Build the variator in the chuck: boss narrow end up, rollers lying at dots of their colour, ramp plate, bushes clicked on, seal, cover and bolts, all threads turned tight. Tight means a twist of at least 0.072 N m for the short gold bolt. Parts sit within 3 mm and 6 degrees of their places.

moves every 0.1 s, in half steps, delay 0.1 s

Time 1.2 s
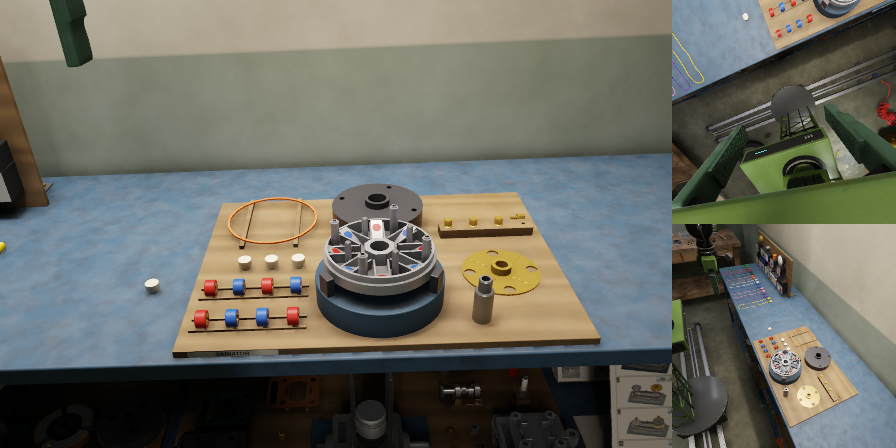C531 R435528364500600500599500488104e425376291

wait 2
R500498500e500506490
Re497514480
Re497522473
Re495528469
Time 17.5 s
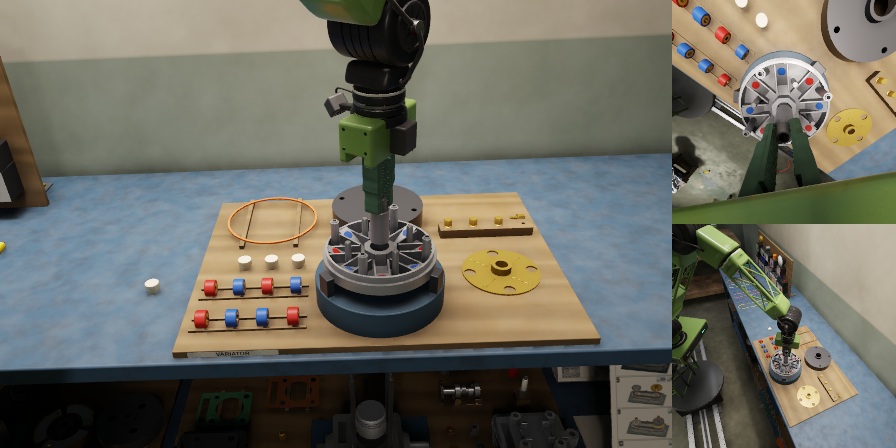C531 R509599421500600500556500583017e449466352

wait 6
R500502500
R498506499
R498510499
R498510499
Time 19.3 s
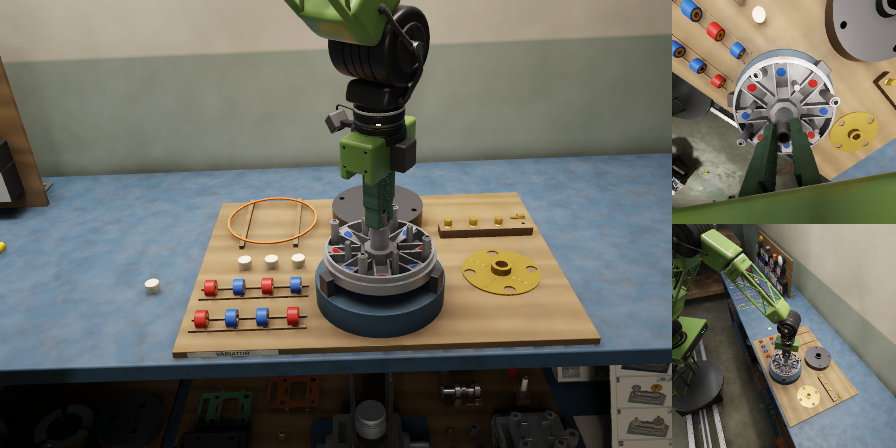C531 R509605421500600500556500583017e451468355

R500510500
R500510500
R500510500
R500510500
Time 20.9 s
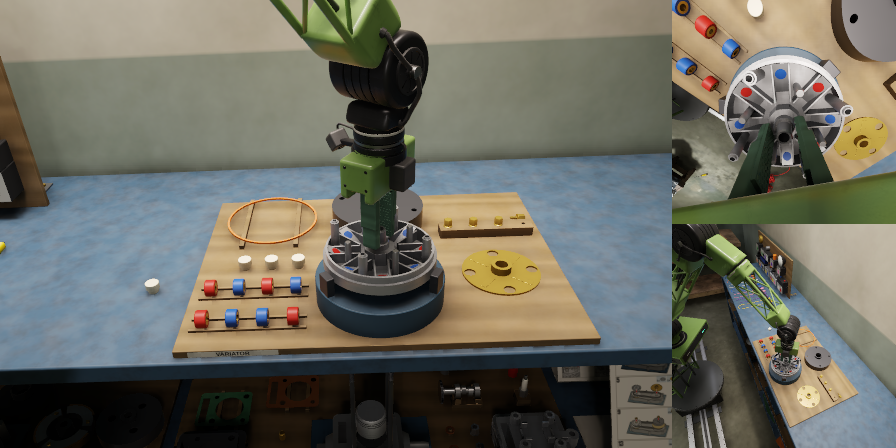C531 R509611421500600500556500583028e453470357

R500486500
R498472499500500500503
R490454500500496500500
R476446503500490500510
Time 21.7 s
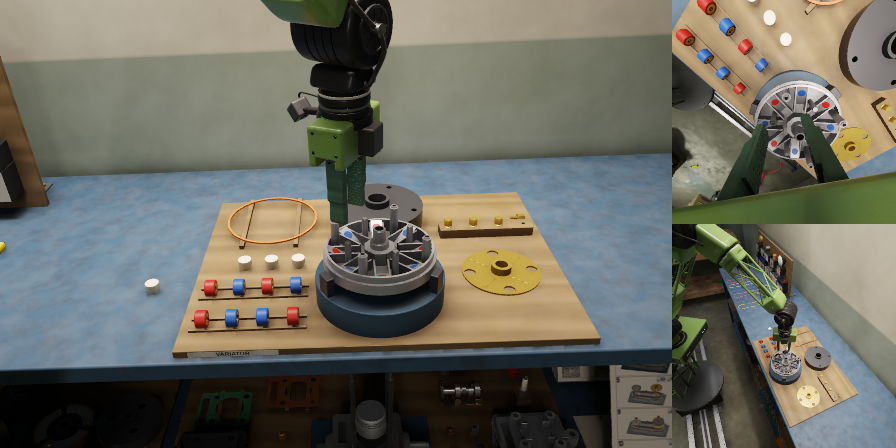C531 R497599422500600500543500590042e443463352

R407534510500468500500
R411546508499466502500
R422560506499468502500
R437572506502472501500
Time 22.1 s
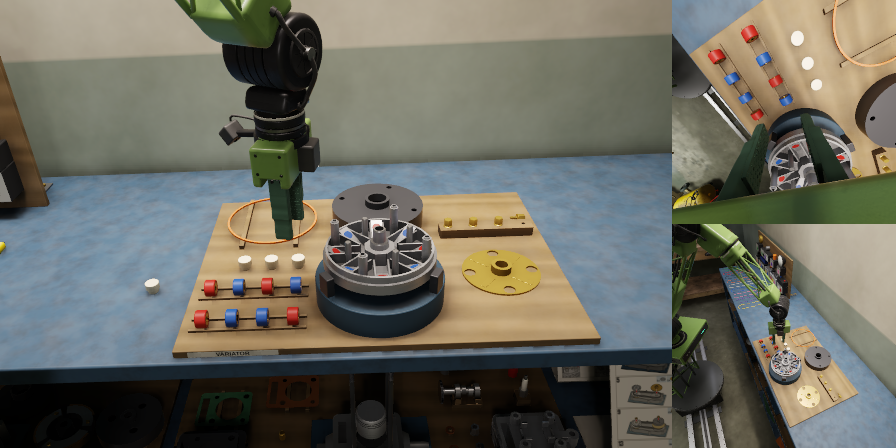C531 R477608424500600499520501598042e434461355

R459572502502478501500
R477564501500486500500
R492550501
R498528499
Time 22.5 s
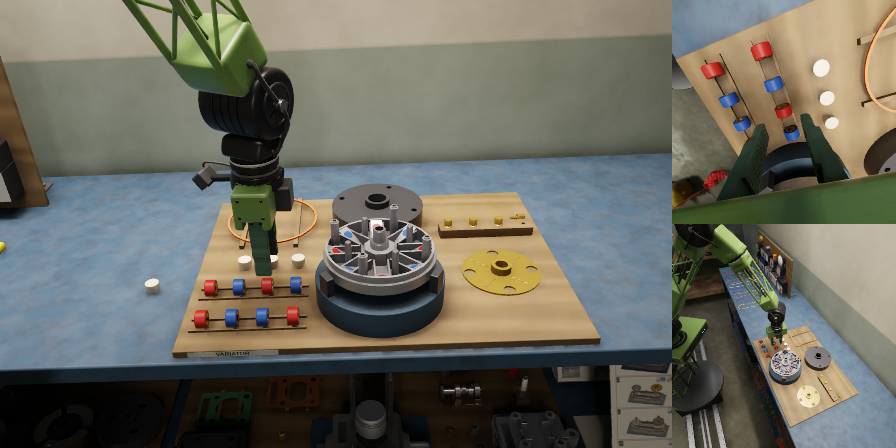C531 R469622425500600500506500600042e434466364

R501512498
hold
hold
hold
R500502500500498500497
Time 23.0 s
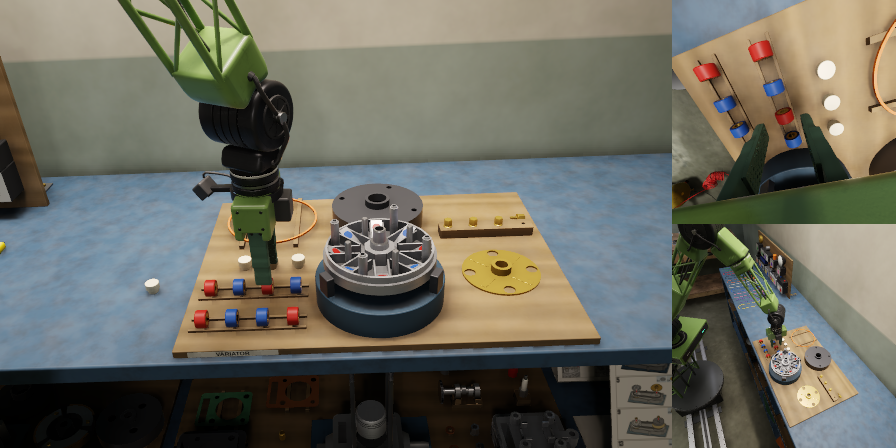C531 R469625425500600500507500600042e435468366

R500508500
R499516502500498500497
R499526502500496500500
R497532500500494500500
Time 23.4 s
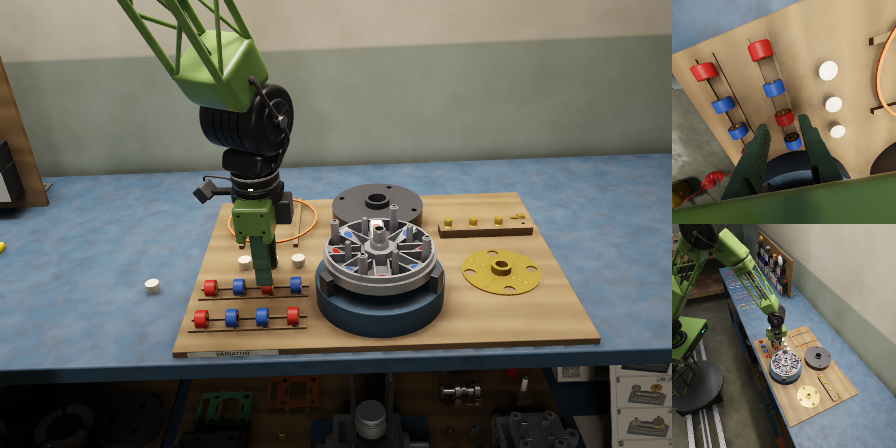C531 R469627425500600500505500600036e436469367

R497528500
R497518500500498500500
R498508499
R500504500
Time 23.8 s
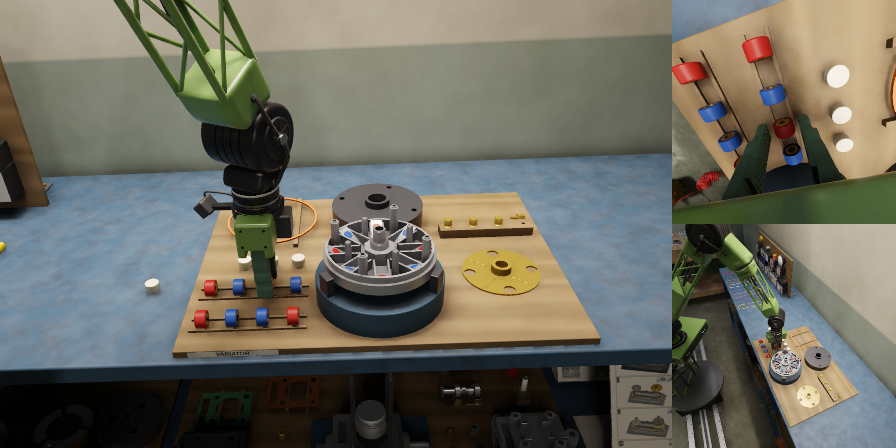C531 R468632425500600500502500600036e437472371

R500502500
R500502500500500500464
hold
hold
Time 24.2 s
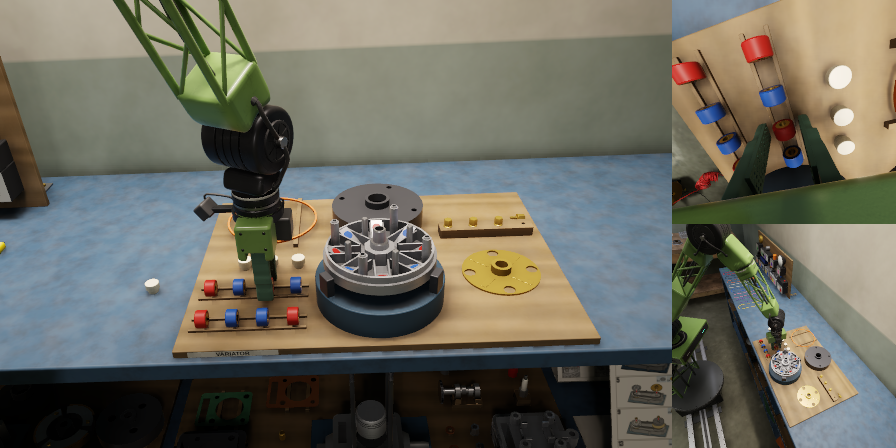C531 R468633425500600500502500600036e437472371

hold
hold
hold
hold
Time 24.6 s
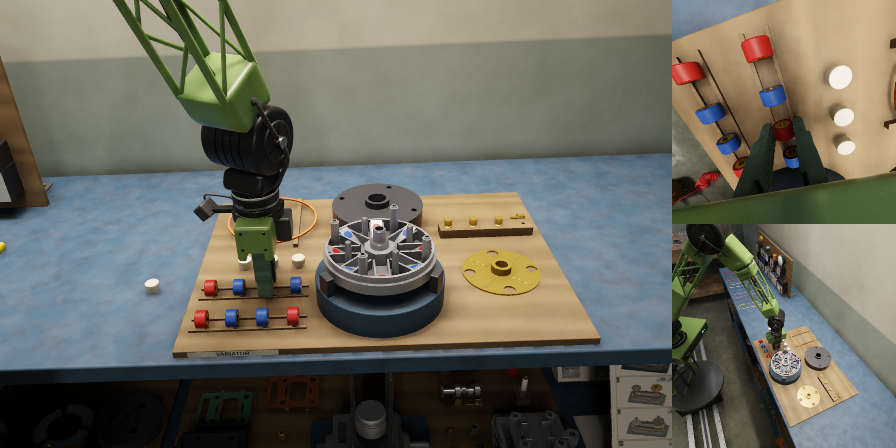C531 R468633425500600500502500600023e437472371

hold
R500484500
R502466501
R509436501
R519418504500498500500
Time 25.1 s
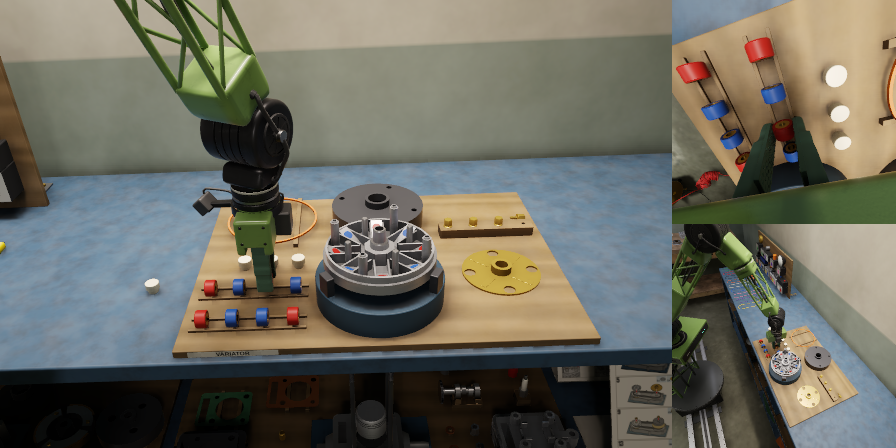C531 R468629425500600500502500600023e436470369

R537408510
R557414514
R573426518
R584438521
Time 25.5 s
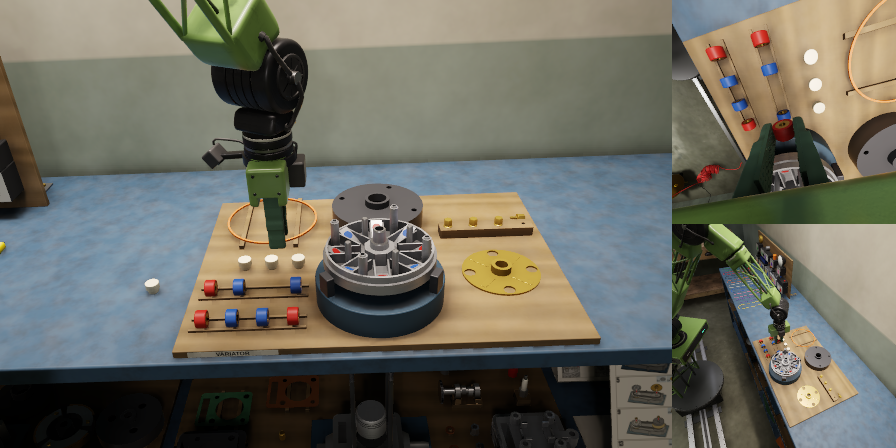C531 R476611427500600500501500600023e434464359

R593452525500498500500
R597466525
R596490524
R588512521
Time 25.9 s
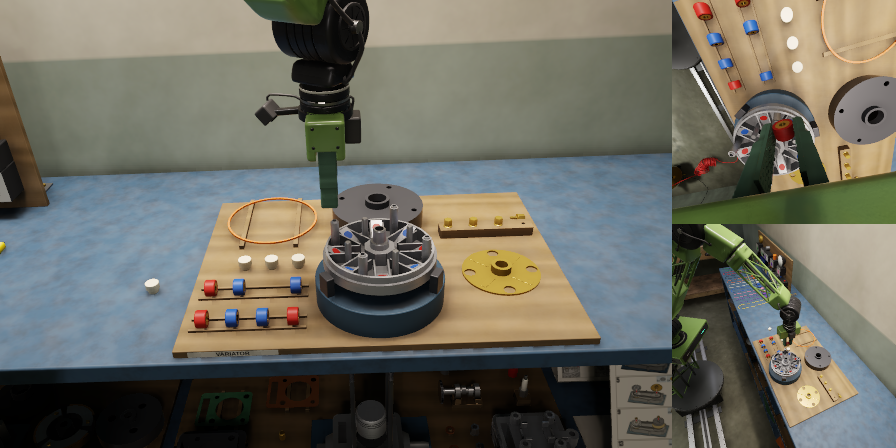C531 R495600431500600500500500600023e442466358

R561538514
R533552509500498500500
R512548504
R504534501
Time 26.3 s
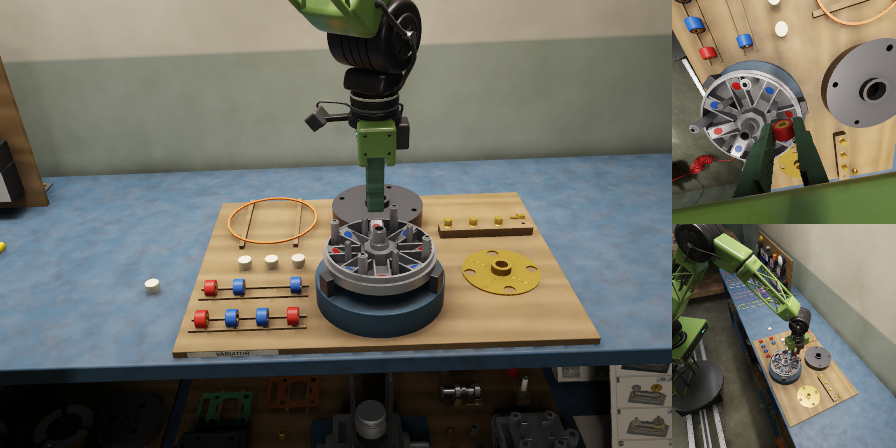C531 R509606435499600500500500600023e452473363

R498516499
hold
hold
hold
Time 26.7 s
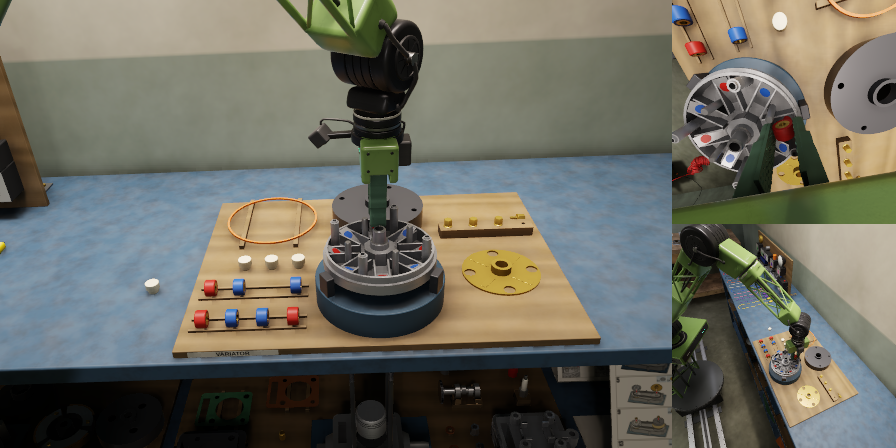C531 R510611435500600500500500600023e453475365

hold
R500504500
R500508500
R500512500
R500512500
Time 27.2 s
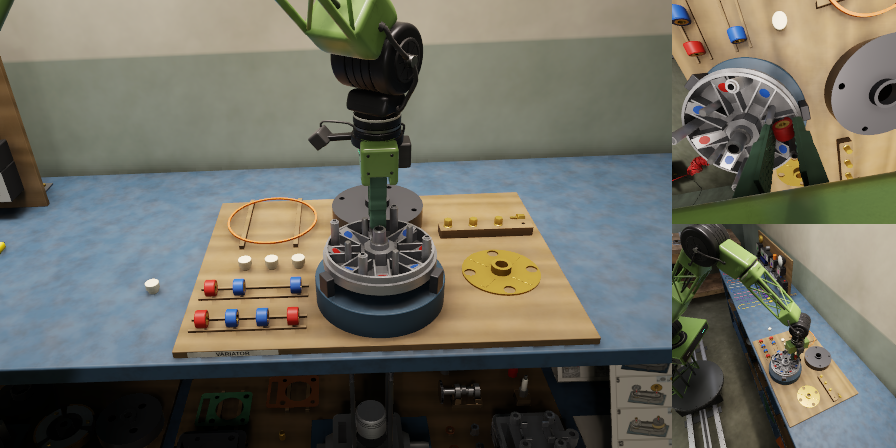C531 R510612435500600500500500600023e454476365

hold
hold
hold
R500500500500500500510
R500500500500500500506
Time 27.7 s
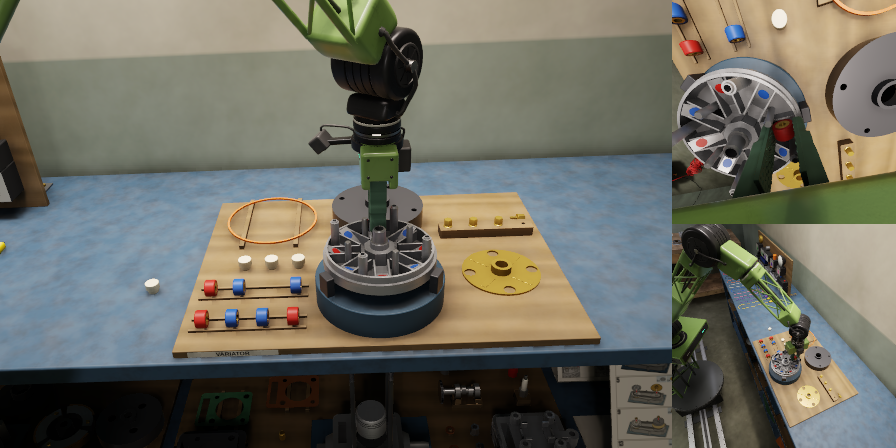C531 R510613435500600500500500600023e454476366

hold
hold
R500500500500500500510
R500496500
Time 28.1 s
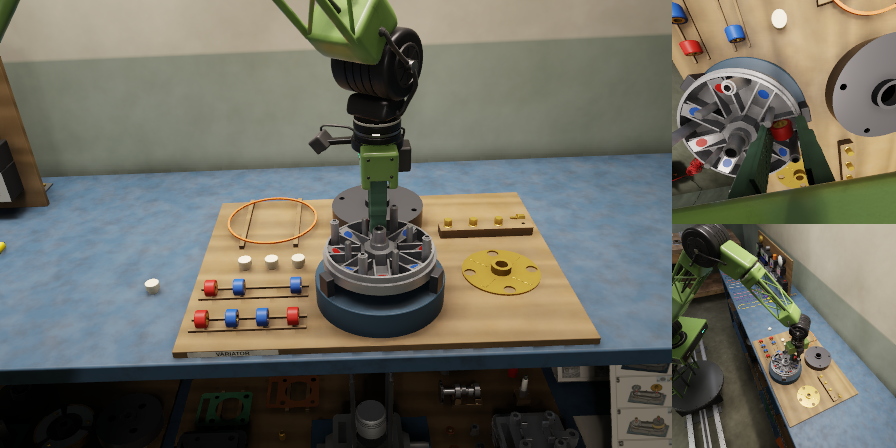C531 R510613435500600500500500600029e454476366

R500490500
R499482502
R496468499
R490450497
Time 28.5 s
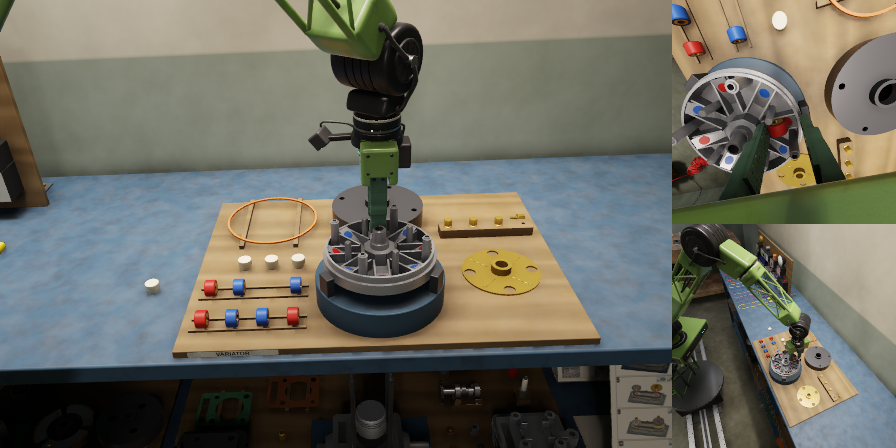C531 R509611435500600500500500600039e453475365

R467450494
R435466488500498500503
R410490482
R398510478500498500500
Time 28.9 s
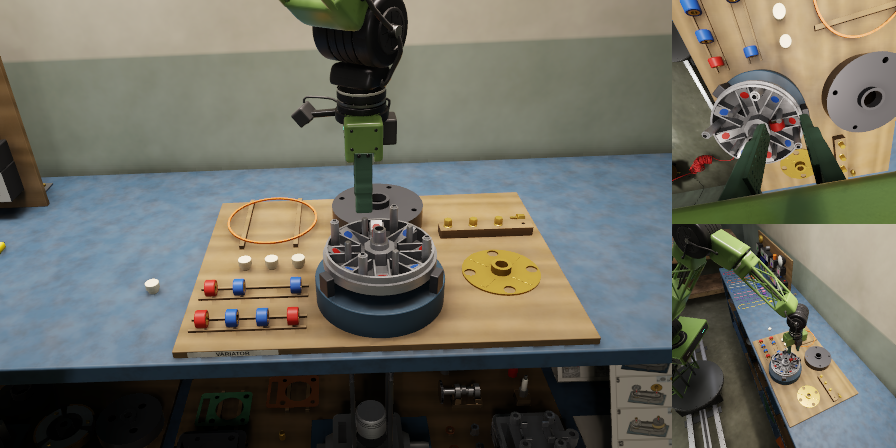C531 R502602434500600500499500600041e446469360

R396524480500498500500
R398534478500498500500
R400544478499498502500
R404552480499496502500
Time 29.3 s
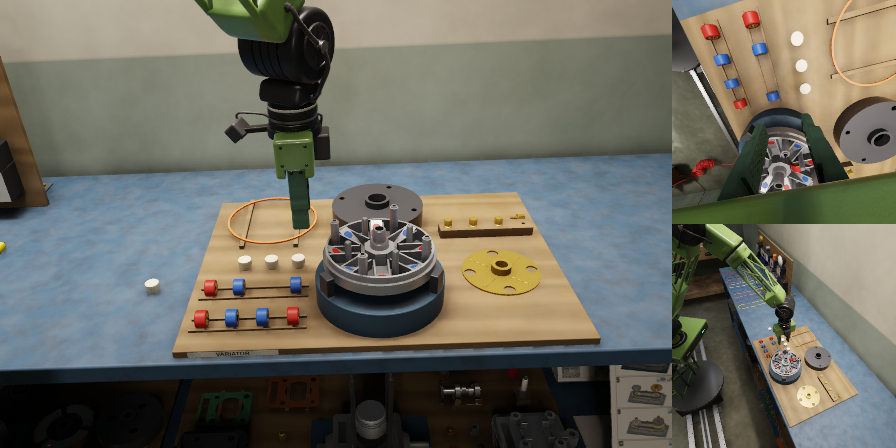C531 R477608428500600500497500600042e433463359

R416558484
R431560487
R454556492
R477542494
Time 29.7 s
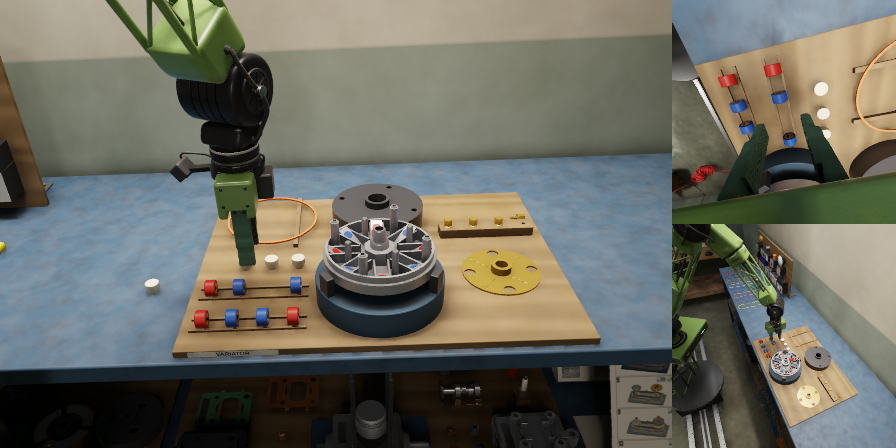C531 R462619425500600500496500600042e429464363

R492524497
hold
hold
hold
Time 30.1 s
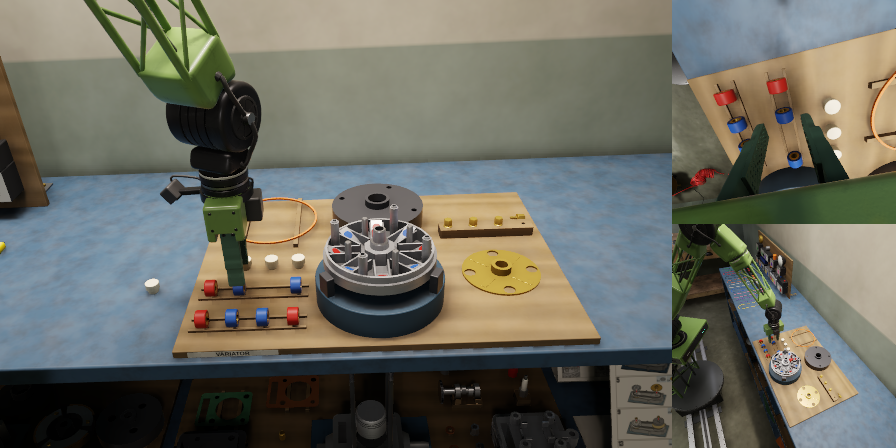C531 R459625425500600500496500600042e429466367

R499508502500502500500
R496516502500504500494
R496528502500506500500
R497534500500504500493
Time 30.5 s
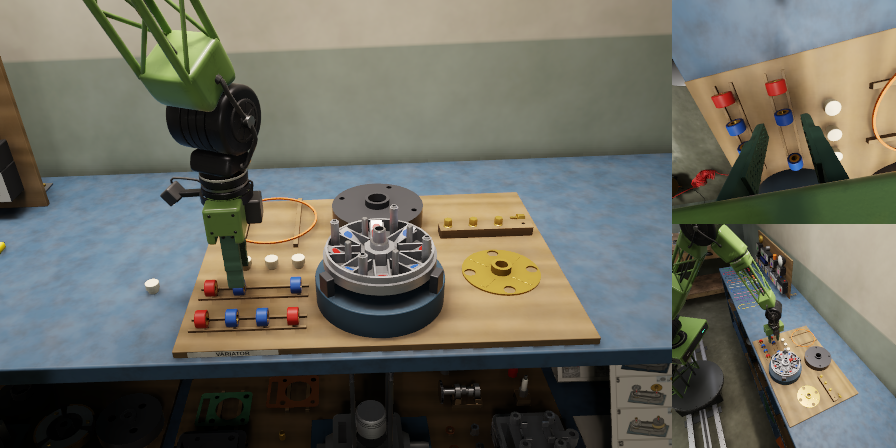C531 R458627425500600500498500600038e430468369

R499528502500502500500
R497518500
R498508499
R500506500
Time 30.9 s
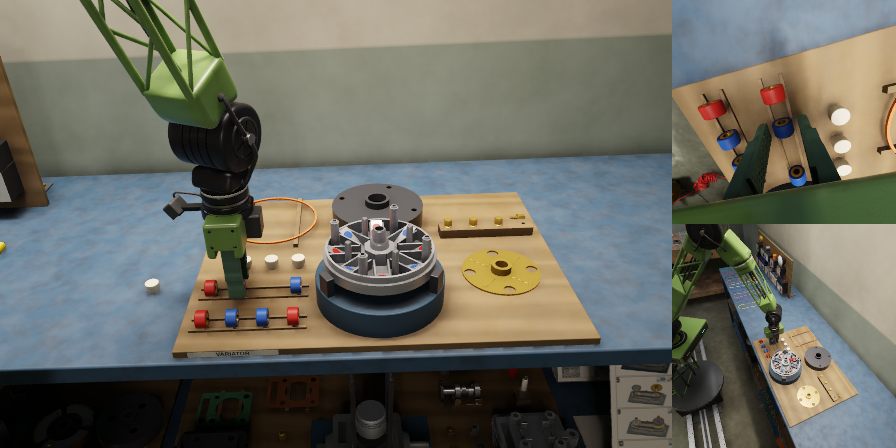C531 R458632425500600500500500600035e431470371

hold
R502500501500500500465
hold
R500500500
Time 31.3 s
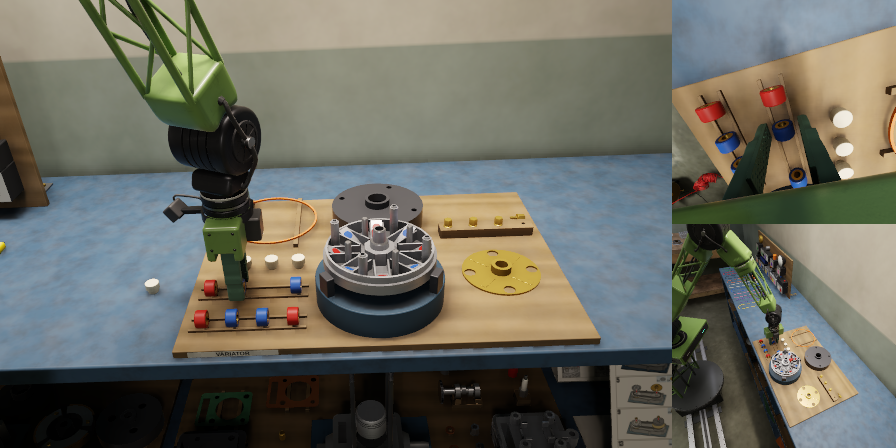C531 R458633425500600500500500600032e431470372

hold
hold
hold
hold
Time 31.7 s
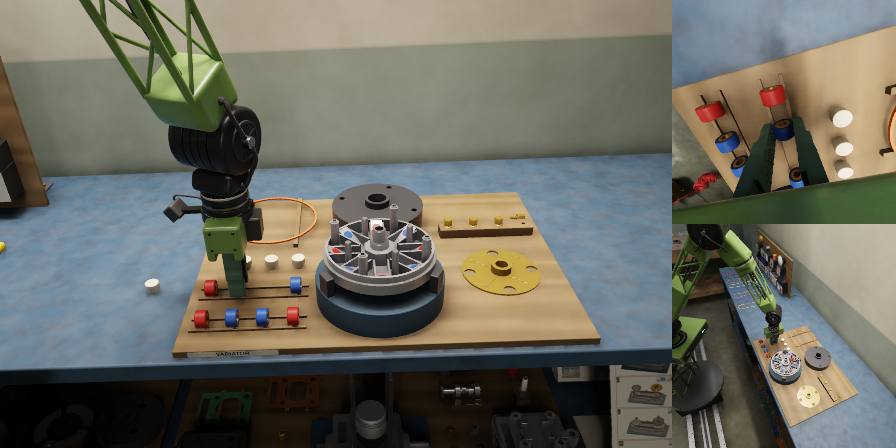C531 R458633425500600500500500600023e431470372

hold
R500488500500506500500
R504472501500514500500
R513456502500532500500
R522448504500550500500
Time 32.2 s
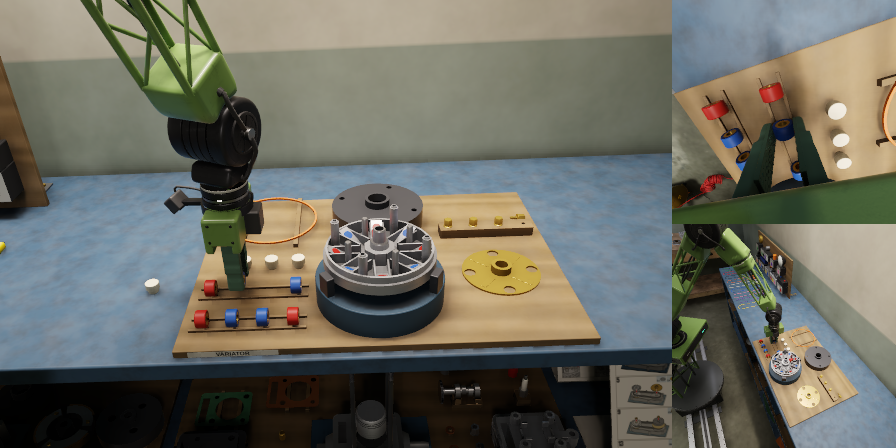C531 R459629425500600500507500600023e430469370

R529448504500560500500
R534452504500564500500
R536458504500566500500
R536462504500566500500
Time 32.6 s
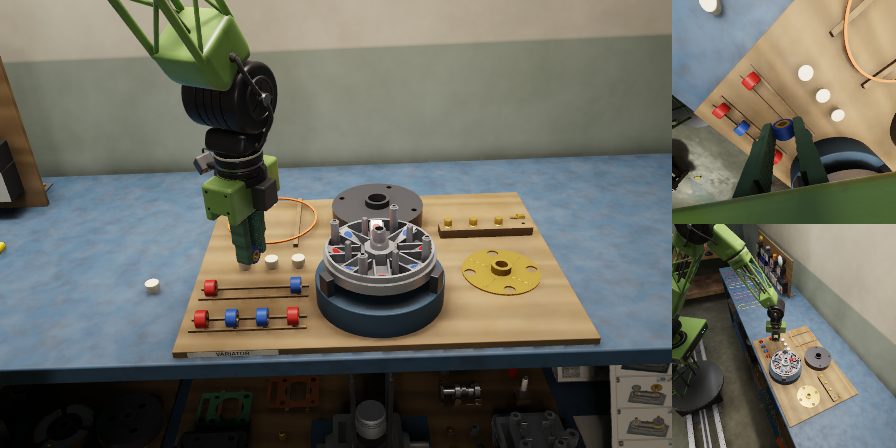C531 R465618426500600500550500586023e430465364

R537468507500566500500
R537470507500564500500
R538470505500564500500
R538472505500566500500
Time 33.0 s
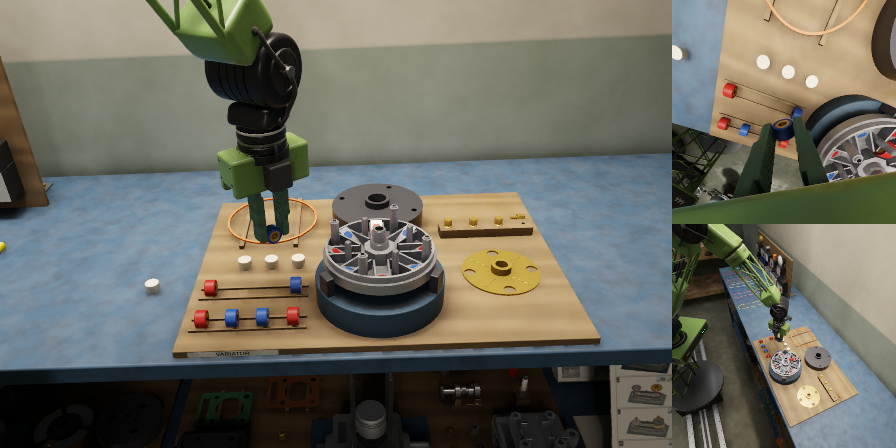C531 R474610427499600500588500547023e433463359

R538474505498566499500
R541474505498564499500
R543476506500564500500
R544480507500566500500
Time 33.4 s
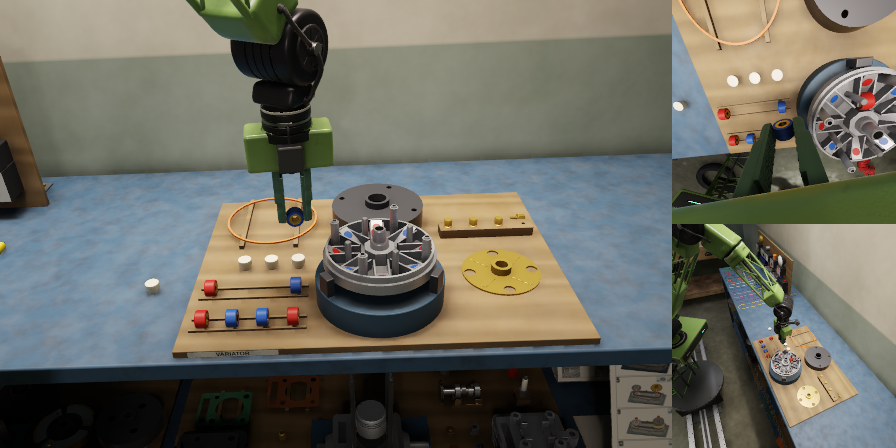C531 R482605428500600500600500507023e435463358

R549480508501566498500
R551484507500566500500
R554492507500564500500
R554508507500560500500
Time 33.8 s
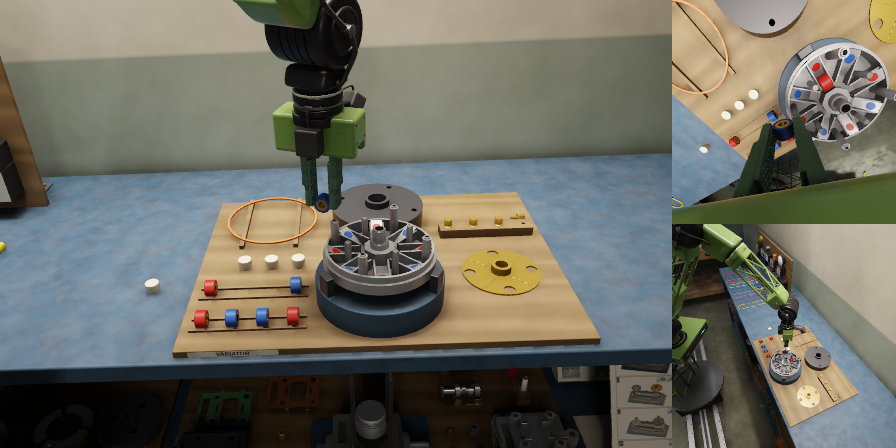C531 R492601430499600500591501458023e440464357

R541528505501552498500
R524544505501540498500
R510544503498522499500
R504530501
